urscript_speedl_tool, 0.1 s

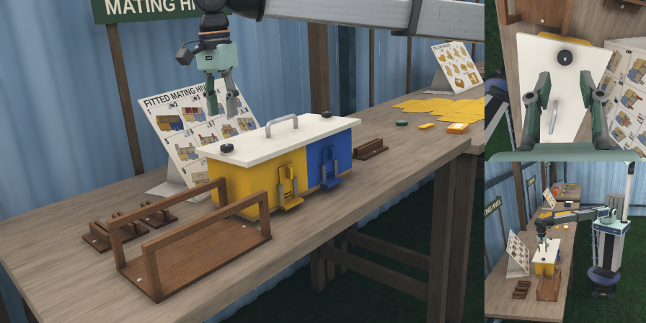R -58 157 849, -1 100 0, -82 -1 58, 40. Camera 408, -3 31 95, 100 10 0

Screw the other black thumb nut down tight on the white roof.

speedl(in_tool([0.000, 0.000, 0.000, 0.00, 0.00, 0.00]), a=5)
rq_move(150)
